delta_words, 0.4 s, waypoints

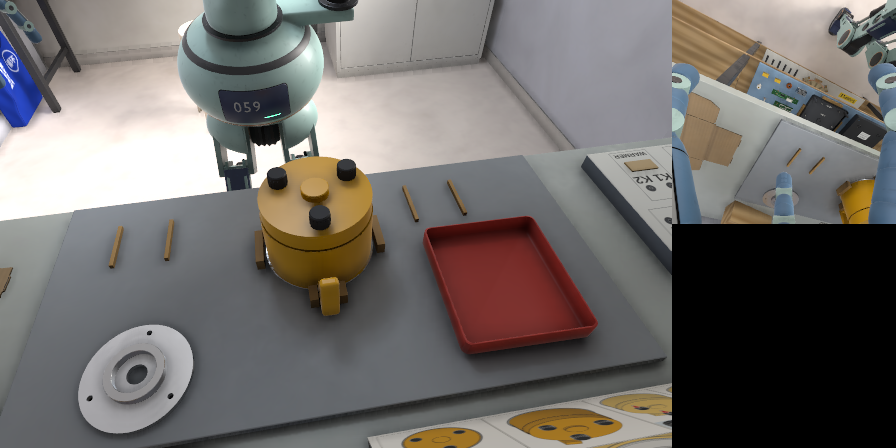R -535 295 617, 0 100 0, 99 0 10, 142, tips 0 -81 147, 70 40 147, -70 40 147. Base. Camera 518, -2 74 67, 100 2 0

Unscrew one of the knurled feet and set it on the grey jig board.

R right 66 up 1 near 22 cw 34 close 30t500517499i483490499m517490499
